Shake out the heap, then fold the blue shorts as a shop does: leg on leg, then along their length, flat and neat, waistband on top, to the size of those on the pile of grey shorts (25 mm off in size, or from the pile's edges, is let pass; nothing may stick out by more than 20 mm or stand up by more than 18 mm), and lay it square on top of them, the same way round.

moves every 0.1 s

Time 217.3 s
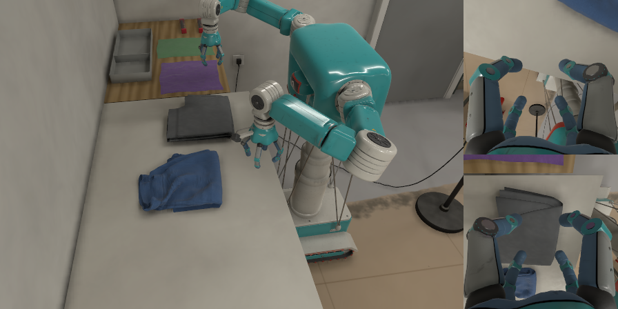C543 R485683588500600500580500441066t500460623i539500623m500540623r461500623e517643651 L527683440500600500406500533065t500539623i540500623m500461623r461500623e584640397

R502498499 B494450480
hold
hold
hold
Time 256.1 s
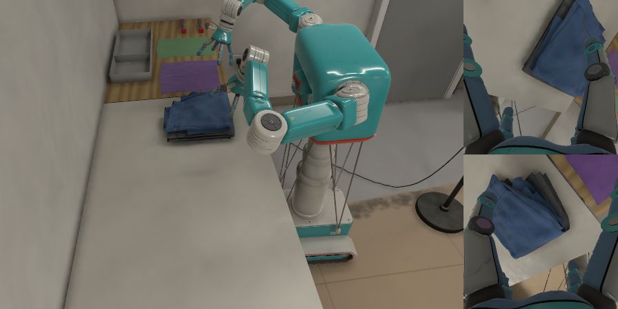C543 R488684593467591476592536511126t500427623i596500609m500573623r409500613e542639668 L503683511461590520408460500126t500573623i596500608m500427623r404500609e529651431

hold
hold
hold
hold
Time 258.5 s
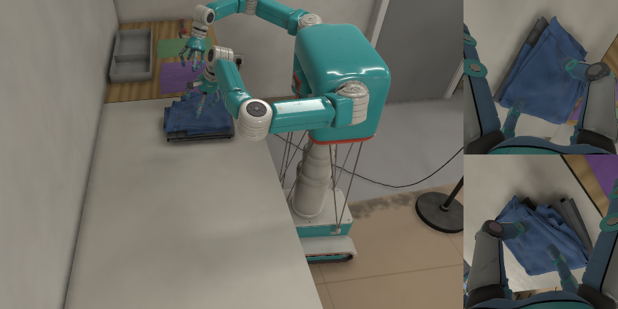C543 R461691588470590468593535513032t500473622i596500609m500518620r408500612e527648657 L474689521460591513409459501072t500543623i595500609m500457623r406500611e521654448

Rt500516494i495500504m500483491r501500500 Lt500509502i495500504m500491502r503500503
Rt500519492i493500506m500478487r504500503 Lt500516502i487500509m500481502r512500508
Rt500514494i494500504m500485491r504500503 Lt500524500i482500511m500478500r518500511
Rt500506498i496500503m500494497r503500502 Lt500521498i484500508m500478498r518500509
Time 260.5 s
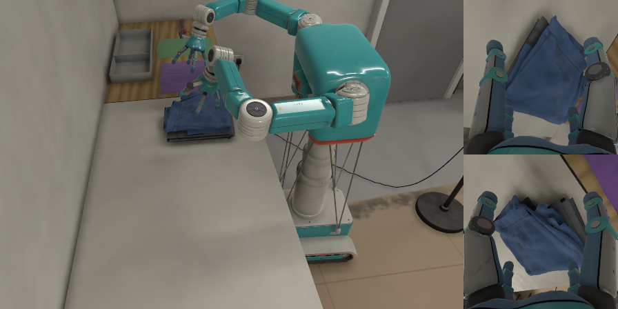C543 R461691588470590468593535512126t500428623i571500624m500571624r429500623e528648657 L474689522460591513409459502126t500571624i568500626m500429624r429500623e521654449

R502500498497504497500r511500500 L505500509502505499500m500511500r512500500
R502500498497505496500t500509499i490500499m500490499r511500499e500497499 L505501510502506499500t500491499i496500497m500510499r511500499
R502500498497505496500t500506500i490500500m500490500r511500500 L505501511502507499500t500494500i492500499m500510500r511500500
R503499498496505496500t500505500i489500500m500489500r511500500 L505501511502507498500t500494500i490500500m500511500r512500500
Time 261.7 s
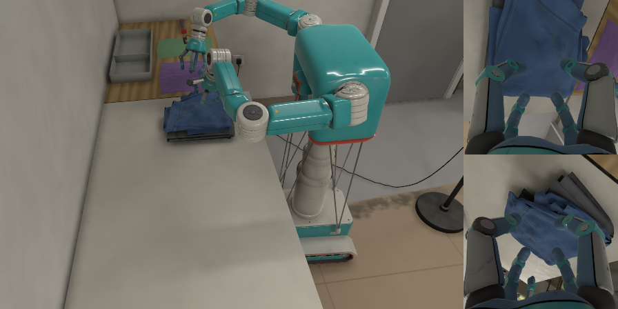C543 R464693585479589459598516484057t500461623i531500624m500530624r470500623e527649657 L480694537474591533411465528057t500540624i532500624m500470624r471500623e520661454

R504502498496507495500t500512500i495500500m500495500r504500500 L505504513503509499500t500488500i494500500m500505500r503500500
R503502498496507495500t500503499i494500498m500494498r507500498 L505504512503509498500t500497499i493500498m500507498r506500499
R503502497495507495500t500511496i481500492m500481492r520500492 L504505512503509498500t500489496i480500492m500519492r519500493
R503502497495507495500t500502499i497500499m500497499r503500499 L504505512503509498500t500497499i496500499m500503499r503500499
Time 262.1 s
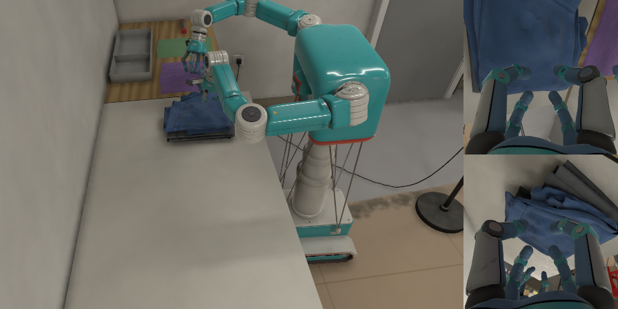C543 R465695583482588456596507474037t500471622i522500622m500522622r478500621e527650657 L482697542482590540414465538037t500529622i522500622m500479622r478500622e519664456

R503502498496506495500t500512497i487500495m500487495r512500495 L504505512503508498500t500488497i487500495m500512495r513500495
R504502498496506495500t500498502i509500504m500510504r490500504 L504505512503508499500t500501502i509500504m500490504r491500503
R504503497496507495500t500499502 L504505512503509499500i509500503
R503503497496507495500 L503506511503508498500t500504502
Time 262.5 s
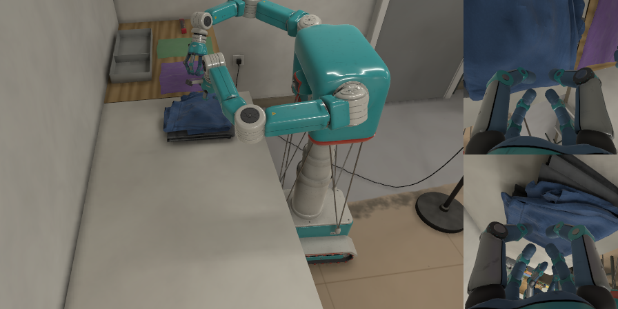C543 R466696582484586452593497464032t500476622i520500622m500521622r479500622e528652658 L483699547489588545419466548032t500524622i520500622m500479622r479500622e519667459

R503503498496506495500m500505501 L503508511502506498500
R504503498496506495500 L502511509
R504503498496506495500 L502514508500501500500
R503502498496506496500i501500500 L501515508
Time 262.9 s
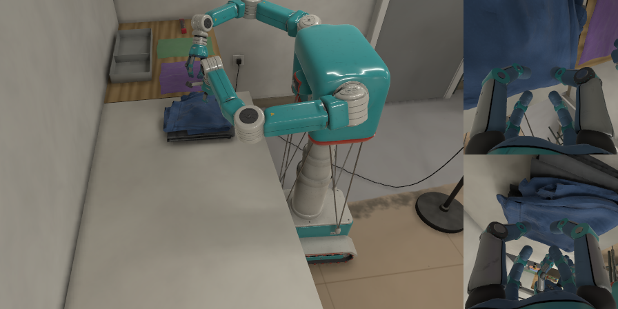C543 R467698581486584448589488456038t500474623i525500623m500526623r474500623e528653658 L484705552494588547421466552038t500526623i526500623m500474623r475500623e519670463

R503503497496505496500 L501516508
R504505498497504497500 L501517507
R504509498498503498500 L501517506
R503512498 L501516507
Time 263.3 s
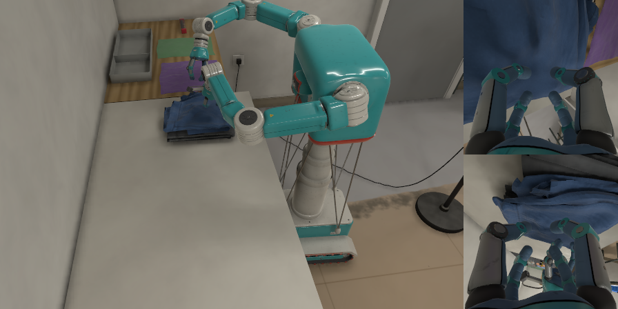C543 R468701580486583445585482451038t500474623i526500623m500526623r474500623e528655659 L484712555494588547421466552038t500526623i526500623m500474623r475500623e520674466

R503515498 L501516507
R503516498 L501515505
R503513498 L501511504
R502505499 L501505502
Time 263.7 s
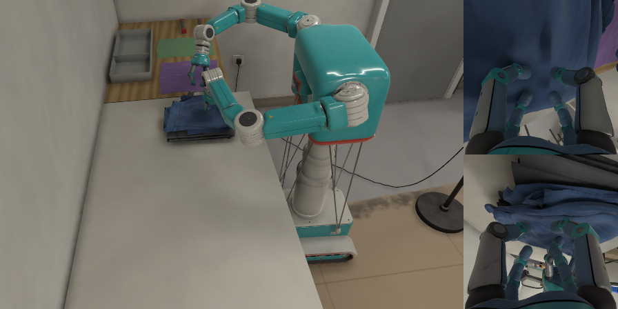C543 R469708579486583445585482451038t500474623i526500623m500526623r474500623e528658659 L484719557494588547421466552038t500526623i526500623m500474623r475500623e520677468

hold
hold
hold
R499502501499500499500
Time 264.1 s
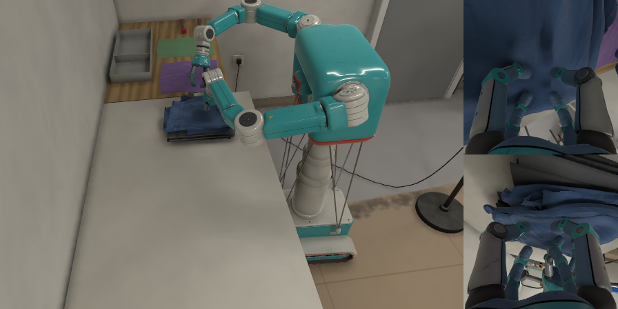C543 R469708579486582445585481451038t500474623i526500623m500526623r474500623e528658659 L484719557494588547421466552038t500526623i526500623m500474623r475500623e520678468

R498505502497499498500
R497507502496499498500
R497507502496499498500
R498508502496499498500
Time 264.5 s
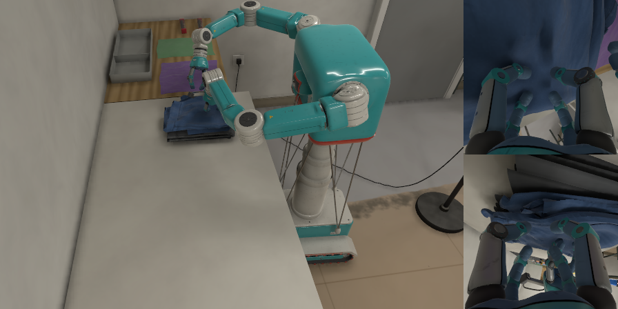C543 R468712580490580440585476453038t500474623i526500623m500526623r474500623e528662659 L484719557494588547421466552038t500526623i526500623m500474623r475500623e520678468

R497508502496499498500
R497509502496499498500
R498509501496499498500
R499510501
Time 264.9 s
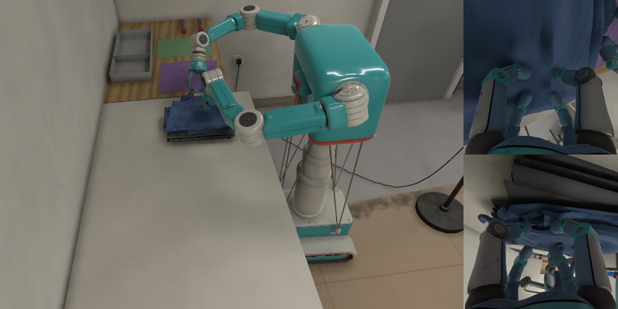C543 R467717581493576436585471456038t500474623i526500623m500526623r474500623e528666658 L484719557494588547421466552038t500526623i526500623m500474623r475500623e520678468

R499510501
R499509500
R497507500
R494503501
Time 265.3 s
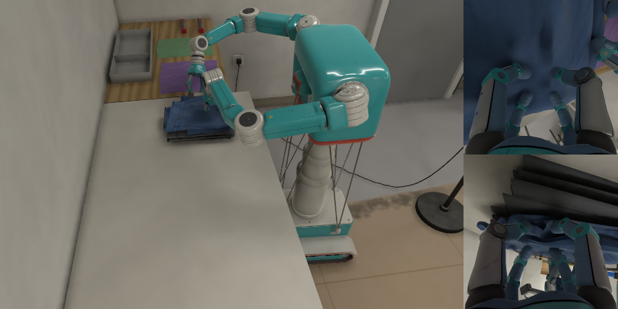C543 R465720581493576436585471456038t500475623i525500623m500526623r474500623e527669657 L484719557494588547421466552038t500526623i526500623m500474623r475500623e520678468

R491501501
R488499501
R487499501
R487499502
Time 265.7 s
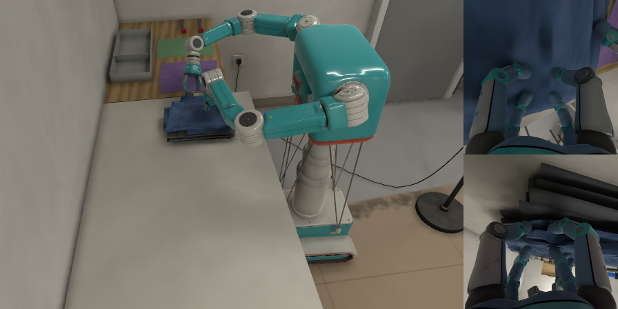C543 R460721581493576436585470456038t500475623i525500623m500526623r474500623e525670654 L484720557494588547421466552038t500526623i526500623m500474623r475500623e520678468

R488499502i501500500
R488498503
R489498503
R489498504
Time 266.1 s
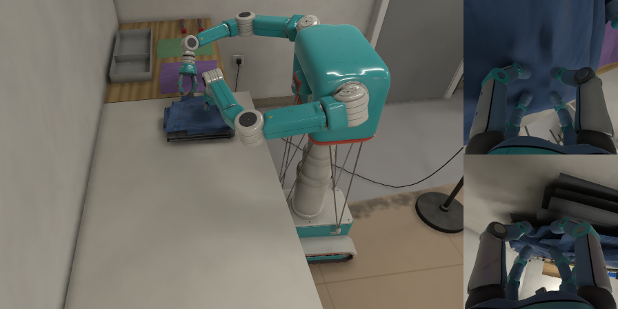C543 R455721583493576436585471456038t500474623i526500623m500526623r474500623e523671650 L484720557494588547421466552038t500526623i526500623m500474623r475500623e520678468

R489498505
R489499506
R490498507
R493496506
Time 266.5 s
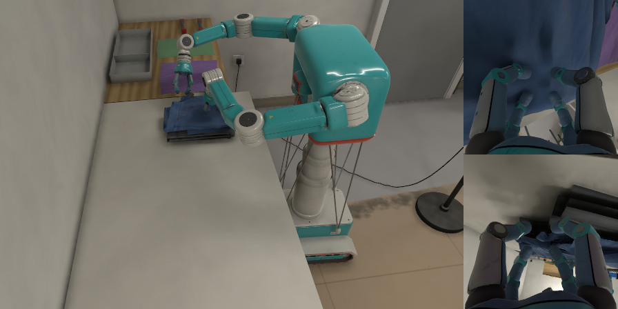C543 R450721585493576436585471456038t500474623i526500623m500526623r474500623e521671647 L484720557494588547421466552038t500526623i526500623m500474623r475500623e520678468

R495494506
R496491505
R497488505
R499487502
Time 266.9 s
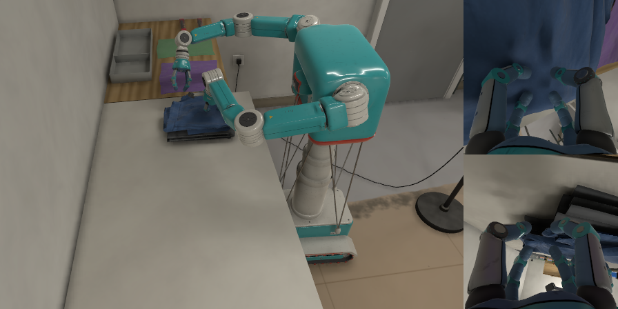C543 R448717588493576436585471456038t500474623i526500623m500526623r474500623e520670646 L484720557494588547421466552038t500526623i526500623m500474623r475500623e520678468

R500487501
R501488499
R502488498
R503488498
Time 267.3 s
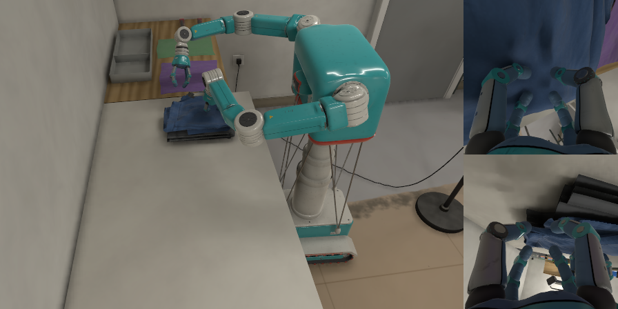C543 R448713587493576436585471456038t500474623i526500623m500526623r474500623e520667646 L484720557494588547421466552038t500526623i526500623m500474623r475500623e520678468

R503489497
R502490497 Li501500500
R502490496
R503489496
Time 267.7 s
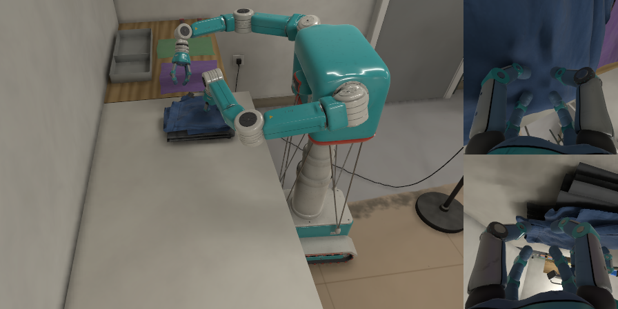C543 R449709586493576436585471456038t500474623i526500623m500526623r474500623e520665647 L484720557494588547421466552038t500526623i526500623m500474623r475500623e520678468

R503490496
R502494498
hold
hold
hold
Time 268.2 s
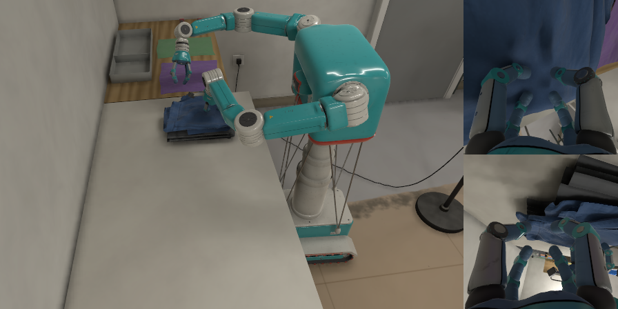C543 R449707585493576436585471456038t500474623i526500623m500526623r474500623e520664647 L484720557494588547421466552038t500526623i526500623m500474623r475500623e520678468

R504500497
R506501494499500501500
R507502493
R507502493500500502500
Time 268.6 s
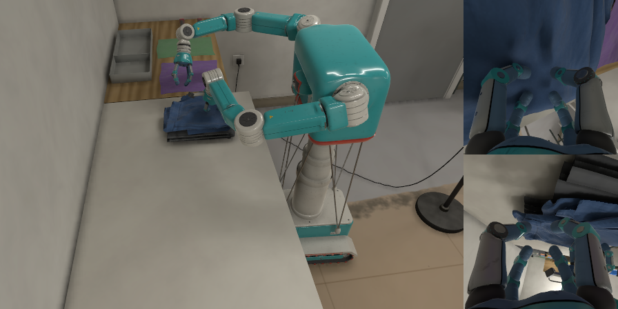C543 R451708582492576435585471456038t500474623i526500623m500526623r474500623e521665648 L484720557494588547421466552038t500526623i526500623m500474623r475500623e520678468

R507503493
R507504493500500501500
R507505493499500501500
R506505494499500502500
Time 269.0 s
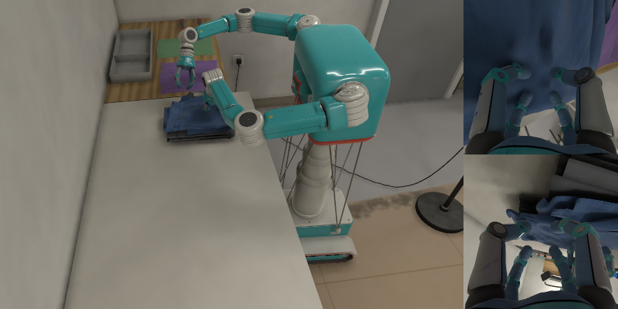C543 R454711579491575435586473456038t500474623i526500623m500526623r474500623e522666650 L484720557494588547421466552038t500526623i526500623m500474623r475500623e520678468

R505505496500500502500 Li500500501
R504506497
R503508497
R501510499
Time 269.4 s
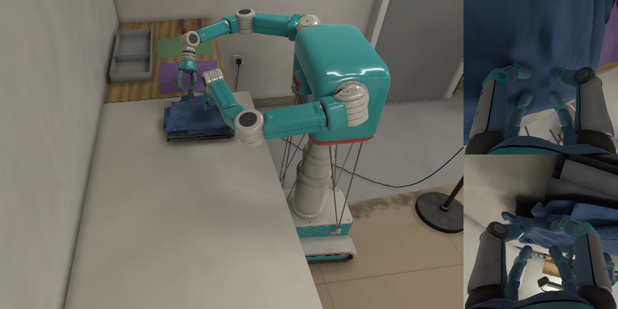C543 R455714578490575435586474456038t500474623i526500623m500526623r474500623e522668650 L484719557494588547421466552038t500526623i526500624m500474623r475500623e520678468

R500511500 Li500500499
R500511500
R500509500
R498507502
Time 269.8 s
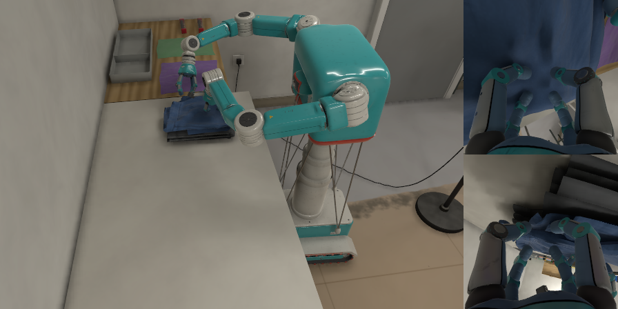C543 R455719578490575435586474456038t500474623i526500623m500526623r474500623e522670650 L484719557494588547421466552038t500526623i526500623m500474623r475500623e520678468

R494504505
R492502507
R490500508
R491499508
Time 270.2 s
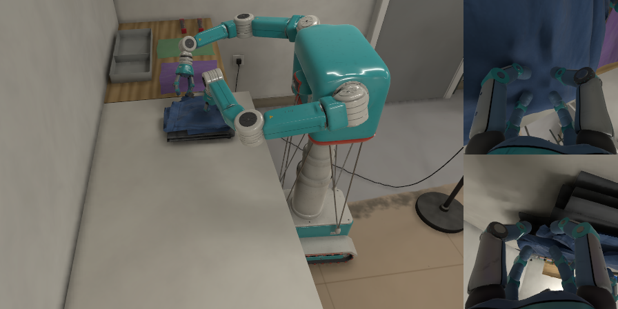C543 R451721581490575435586474456038t500474623i526500623m500526623r474500623e521672648 L484720557494588547421466552038t500526623i526500623m500474623r475500623e520678468

R492498508 Li501500501
R493497507
R496492505
R498488503
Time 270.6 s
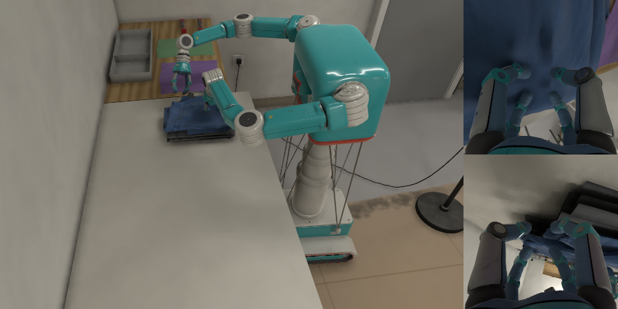C543 R448719584490575435586474456038t500474623i526500623m500526623r474500623e520671646 L484720557494588547421466552038t500526623i526500623m500474623r475500623e520678468

R500486502
R501486501
R502487499
R502488499
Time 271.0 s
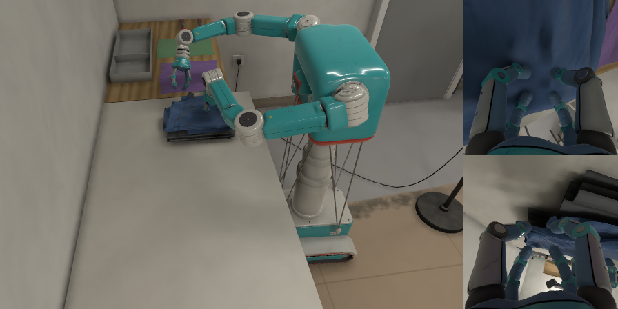C543 R448714584490575435586474456038t500474623i526500623m500526623r474500623e520669647 L484719557494588547421466552038t500526623i526500623m500474623r475500623e520678468

R503488498
R504488497
R504488497
R504489498
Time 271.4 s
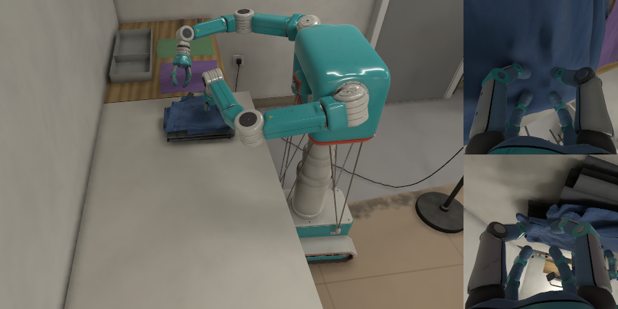C543 R449710583490575435586474456038t500474623i526500623m500526623r474500623e521666648 L484719557494588547421466552038t500526623i526500623m500474623r475500623e520678468

R504490498 Li500500499
R504490497
R505490496
R505491497
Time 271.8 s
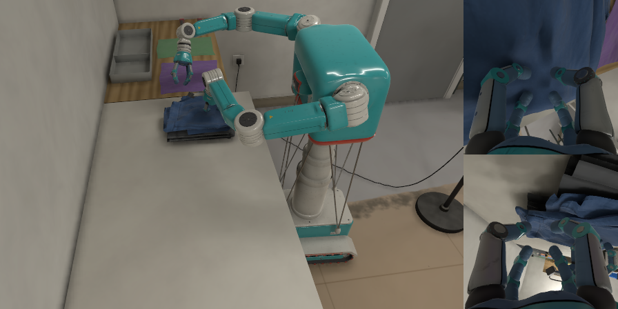C543 R451706582490575435586474456038t500474623i526500623m500526623r474500623e521664649 L484720557494588547421466552038t500526623i526500622m500474623r475500623e520678468

R503494498 Li500500501
hold
hold
hold
hold
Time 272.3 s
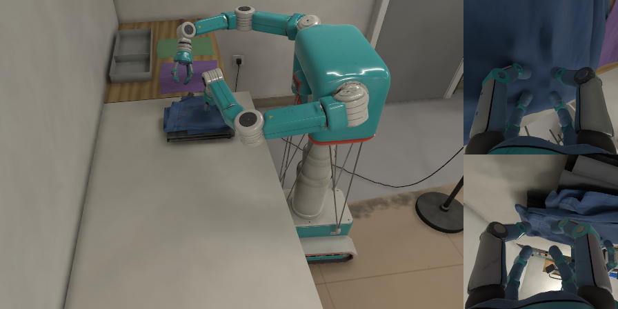C543 R451705581490575435586474456038t500474623i526500623m500526623r474500623e521664649 L484720557494588547421466552038t500526623i526500623m500474623r475500623e520678468

R502492494 L500488499
R503487489500500501500 L499478498
R502488487502500502500 L499473497
R502493489505500503500 L498475496500500501500
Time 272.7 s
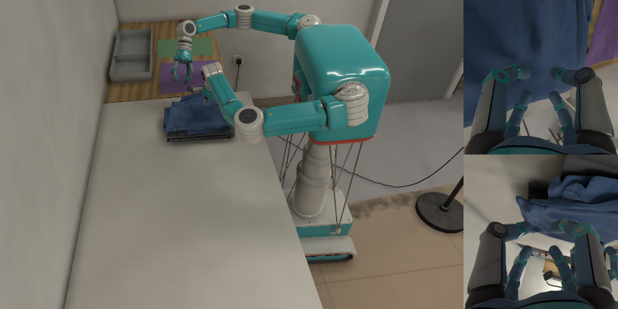C543 R451702577488577437586477456038t500474623i526500623m500526623r474500623e520662648 L484711556493588547421466552038t500526623i526500623m500474623r475500623e520674467

R501496490506501505500 L495481494498501503500
R501498490507501505500 L491487492495501505500
R500498491508501505500 L488490490493502507500
R500499490508501506500 L487491488492502507500
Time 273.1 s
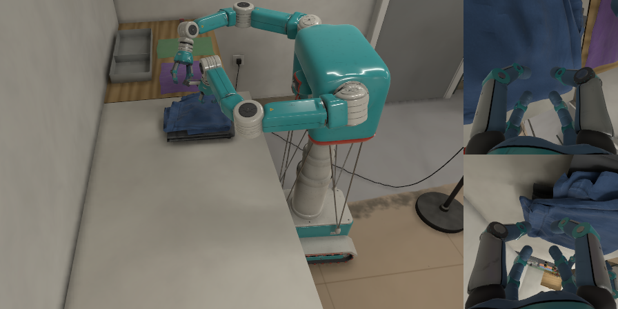C543 R451701573482582446587488452038t500474623i526500623m500526623r474500623e519658646 L479706552487590541425464556038t500526623i526500623m500474623r475500623e519668467

R500498490508501506500 L486492486492502508500
R500498490508501506500 L485492485492502508500
R500498490509501506500 L483492485492502508500
R499498491509501506500 L482493484491502508500
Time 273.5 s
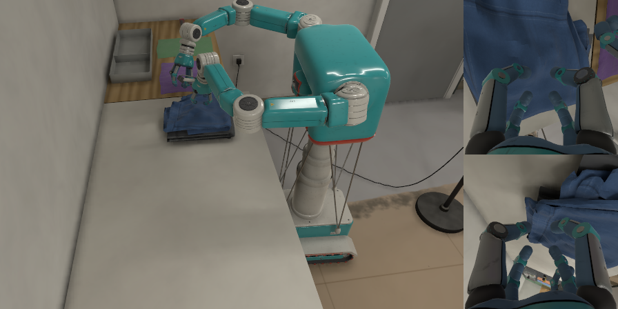C543 R451702569474586457587502451038t500474623i526500623m500526623r474500623e518654642 L472703546478593530431463563038t500526623i526500623m500474623r475500623e518663467

R499498491508501506500 L481493483491502509500
R499498491508501506500 L480493483492501508500
R499498491508501506500 L479493482492501508500
R499499492508501505500 L479494482492502508500
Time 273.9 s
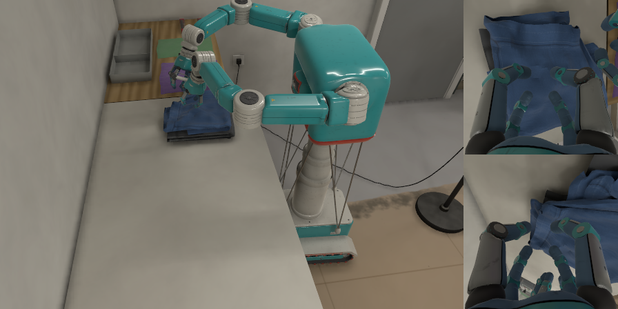C543 R449702565466588467586515451038t500474623i526500623m500526623r474500623e516650638 L462701538467593519437463569038t500526623i526500623m500474623r475500623e518658467

R499498493508501505500 L479495482493502508500
R498498494508501505500 L480495482493502507500
R498498494507500505500 L480495482493502507500
R498499495507500505500 L480496483493501507500
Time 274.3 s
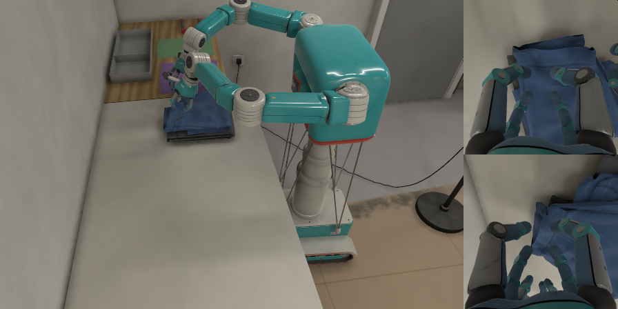C543 R448702563459589478584527452038t500474623i526500623m500526623r474500623e514648633 L453700530458590511443465574038t500526623i526500623m500474623r475500623e518656466

R499499495507501505500e498492489 L480496484494501507500
R499498496506501504500 L483497485495501506500
R499497498503500503500 L490497490496501503500
R500499500501500501500 L497498497
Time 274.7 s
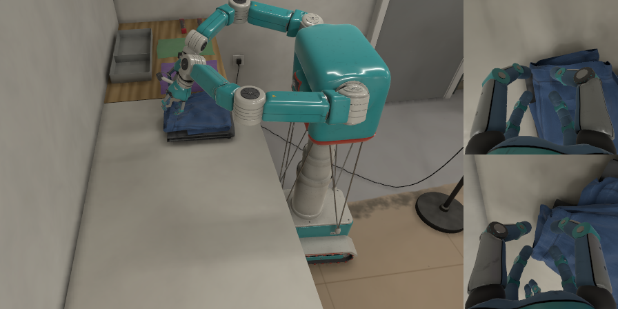C543 R447701562455588484582534454038t500474623i526500623m500526623r474500623e513645629 L446699524453588505446466577038t500526623i526500623m500474623r475500623e518654466

hold
hold
hold
hold
R500503498 L498503501
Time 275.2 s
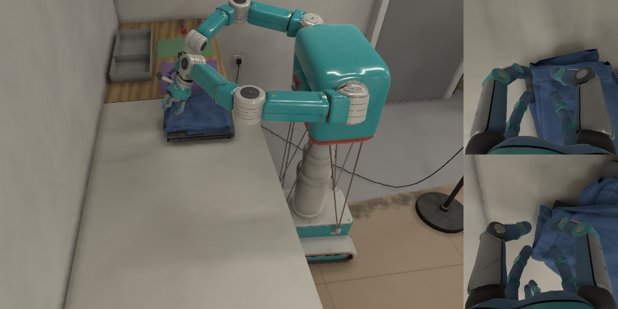C543 R447702562455588484582534454038t500474623i526500623m500526623r474500623e513645629 L446699525453588505446467577038t500526623i526500623m500474623r475500623e518654467

R499507495 L495508502
R498510495 L494512504
R498510495 L494512504
R498511495 L494512504
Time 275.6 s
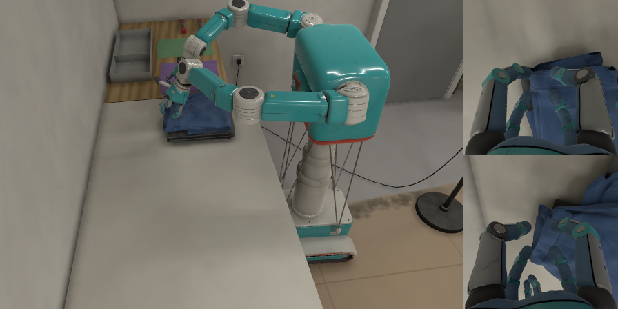C543 R446707559455588484582534454038t500474623i526500623m500526623r474500623e512648626 L443704526453588505446467577038t500526623i526500623m500474623r475500623e518657470

R498511495 L494513503
R498512495 L494514503501500501500
R499513496 L495514503
R499512497 L496514502
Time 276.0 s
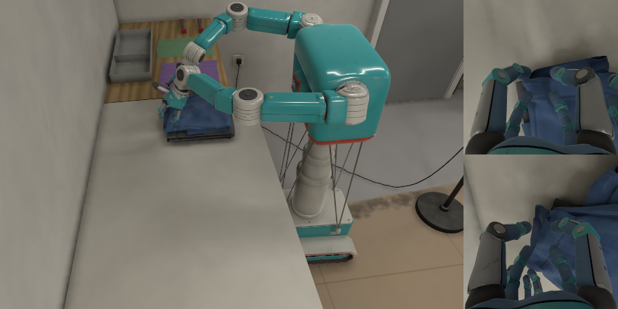C543 R445713558455588484582534454038t500474623i526500623m500526623r474500623e511652624 L441711527452588506446466577038t500526623i526500623m500474623r475500623e518661474

R500512499 L498513501
R501512500 L500513501
R501512500 L500514500
R501511500 L501513500
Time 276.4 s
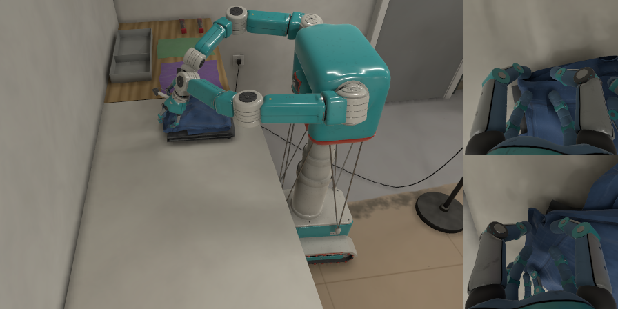C543 R445718557455588484582534454038t500474623i526500623m500526623r474500623e511655623 L440718528452588506446466577038t500526623i526500623m500474623r475500623e518664476

R500509500 L501511500
R499505500 L502506500
R498501500 L502501499
R496499499 L502498497
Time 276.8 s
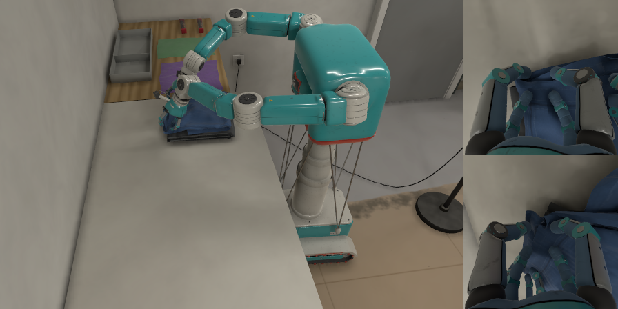C543 R444721557455588484582534454038t500474623i526500623m500526623r474500623e511657622 L440720527452588506446466577038t500526623i526500623m500474623r475500623e519666475

R494498499 L503498496
R493498499 L504499496
R492499500i499500500 L504499496
R492499499 L504498496
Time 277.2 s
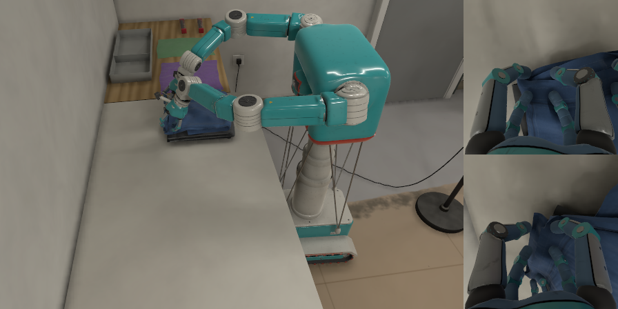C543 R440721557455588484582534454038t500474623i526500623m500526623r474500623e510658620 L442720526452588506446466577038t500526623i526500623m500474623r475500623e519666472

R491498499 L503498496
R492498499 L503499496
R494499500 L503499496
R497499500i501500500
